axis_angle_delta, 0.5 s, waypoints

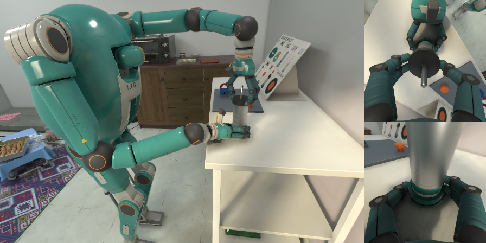R 545 11 796, 69 67 -28, 72 -69 12, 63, tips 0 -40 145, 12 37 147, -12 43 147. L 544 9 924, 0 -1 -100, -71 71 -1, 54, tips 0 35 145, 12 -36 146, -12 -37 146. Base. Camera 459 -687 1205, -18 86 -47, 98 16 -7

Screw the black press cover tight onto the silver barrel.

right position: 0.0 0.0 -0.1; rotation: 0.19 0.61 0.77 0.2; gripper: 4.8; thumb: 0.0 0.4 -0.1; index: 0.0 -0.1 0.0; middle: 0.0 -0.5 0.0
left position: 0.2 0.2 -0.8; rotation: 0.01 -0.01 -1.00 56.9; gripper: 3.9; thumb: 0.0 -3.6 -1.3; index: 0.0 2.9 -0.7; middle: 0.0 3.0 -0.7
base: 0.0 0.0 0.0
